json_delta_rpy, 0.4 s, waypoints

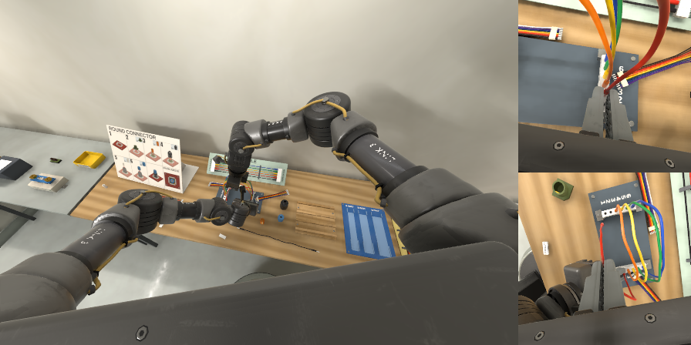R 524 40 200, 7 20 -98, 94 -33 0, 2. L 517 -22 52, 59 -26 -76, -41 -91 0, 5. Base. Camera 123 -11 830, 59 -8 -80, -14 -99 0

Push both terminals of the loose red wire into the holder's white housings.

{"right": {"position": {"x": 0.4, "y": 0.0, "z": 0.5}, "grip": 0.00}, "left": {"position": {"x": 0.4, "y": 0.9, "z": 0.9}, "rotation": {"roll": 0.5, "pitch": 0.4, "yaw": 0.0}, "grip": 0.18}}
